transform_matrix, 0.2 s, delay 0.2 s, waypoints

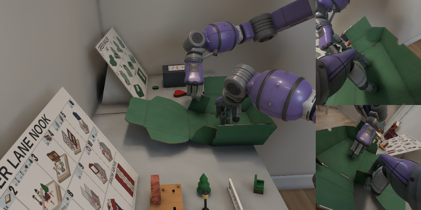R 590 -137 836, 5 4 -100, 11 99 5, 0, tips 17 37 106, 19 51 108, 7 45 63, -10 43 55. L 502 -5 797, 1 0 -100, -12 99 0, 65, tips 16 -5 124, 24 -86 125, 7 -85 125, -10 -40 65. Base. Camera 707 865 1273, 2 -92 -40, -100 1 -7
right matrix: -0.993 0.110 0.050 0.590 0.112 0.993 0.044 -0.137 -0.045 0.050 -0.998 0.836; gripper: 0.000; thumb: 0.017 0.037 0.106; index: 0.019 0.051 0.108; middle: 0.007 0.045 0.063; ring: -0.010 0.043 0.055
left matrix: -0.992 -0.124 0.015 0.502 -0.124 0.992 0.000 -0.005 -0.015 -0.002 -1.000 0.797; gripper: 0.065; thumb: 0.016 -0.005 0.124; index: 0.024 -0.086 0.125; middle: 0.007 -0.085 0.125; ring: -0.010 -0.040 0.065
base: 0.000 0.000 0.000

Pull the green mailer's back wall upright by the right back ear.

right matrix: -0.993 0.030 0.113 0.553 0.035 0.998 0.047 -0.134 -0.111 0.051 -0.992 0.834; thumb: 0.020 0.056 0.094; index: 0.023 0.033 0.093; ring: -0.010 0.042 0.056
left matrix: -0.992 -0.129 0.006 0.501 -0.129 0.992 -0.009 -0.002 -0.005 -0.010 -1.000 0.783; gripper: 0.063; thumb: 0.015 -0.008 0.125; index: 0.023 -0.086 0.125; middle: 0.007 -0.086 0.125; ring: -0.010 -0.040 0.064
